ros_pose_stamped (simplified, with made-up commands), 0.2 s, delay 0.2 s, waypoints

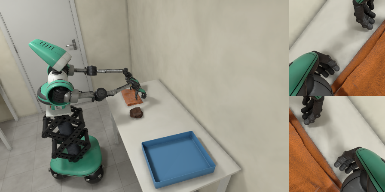R 705 -58 36, -14 -4 -99, 93 34 -14, 56, tips 15 11 124, 21 83 126, 4 83 125, -12 83 122, -27 86 109. L 709 111 36, -14 5 -99, -93 34 14, 57, tips 15 -11 125, 21 -83 126, 4 -83 125, -12 -83 121, -28 -85 109. Base. Camera 221 -1519 1123, 28 77 -57, 93 -36 -3
right_pose: {position: {x: 0.7049, y: -0.0576, z: 0.0364}, orientation: {x: -0.570, y: -0.818, z: 0.057, w: 0.043}}
right_gripper: {position: 0.0565}
right_thumb: {thumb_x: 0.0151, thumb_y: 0.0111, thumb_z: 0.1244}
right_index: {index_x: 0.0209, index_y: 0.0826, index_z: 0.1256}
right_middle: {middle_x: 0.0039, middle_y: 0.0826, middle_z: 0.1253}
right_ring: {ring_x: -0.0123, ring_y: 0.0828, ring_z: 0.1221}
right_little: {little_x: -0.0275, little_y: 0.0856, little_z: 0.1094}
left_pose: {position: {x: 0.7087, y: 0.1113, z: 0.0362}, orientation: {x: 0.572, y: -0.817, z: -0.058, w: 0.043}}
left_gripper: {position: 0.0567}
left_thumb: {thumb_x: 0.0150, thumb_y: -0.0112, thumb_z: 0.1246}
left_index: {index_x: 0.0209, index_y: -0.0830, index_z: 0.1257}
left_middle: {middle_x: 0.0041, middle_y: -0.0827, middle_z: 0.1250}
left_ring: {ring_x: -0.0123, ring_y: -0.0829, ring_z: 0.1213}
left_little: {little_x: -0.0279, little_y: -0.0851, little_z: 0.1091}
base: {forward: 0.0000, left: 0.0000, turn_left: 0.000}

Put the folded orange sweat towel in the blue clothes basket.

right_pose: {position: {x: 0.7053, y: -0.0566, z: 0.0156}, orientation: {x: -0.572, y: -0.817, z: 0.058, w: 0.043}}
right_gripper: {position: 0.0562}
right_thumb: {thumb_x: 0.0151, thumb_y: 0.0108, thumb_z: 0.1244}
right_index: {index_x: 0.0208, index_y: 0.0823, index_z: 0.1256}
right_middle: {middle_x: 0.0039, middle_y: 0.0828, middle_z: 0.1253}
right_ring: {ring_x: -0.0123, ring_y: 0.0830, ring_z: 0.1221}
right_little: {little_x: -0.0273, little_y: 0.0853, little_z: 0.1094}
left_pose: {position: {x: 0.7085, y: 0.1106, z: 0.0156}, orientation: {x: 0.576, y: -0.814, z: -0.059, w: 0.041}}
left_gripper: {position: 0.0569}
left_thumb: {thumb_x: 0.0151, thumb_y: -0.0113, thumb_z: 0.1246}
left_index: {index_x: 0.0209, index_y: -0.0827, index_z: 0.1257}
left_middle: {middle_x: 0.0041, middle_y: -0.0825, middle_z: 0.1250}
left_ring: {ring_x: -0.0123, ring_y: -0.0831, ring_z: 0.1213}
left_little: {little_x: -0.0278, little_y: -0.0851, little_z: 0.1091}
base: {forward: 0.0004, left: 0.0000, turn_left: 0.000}
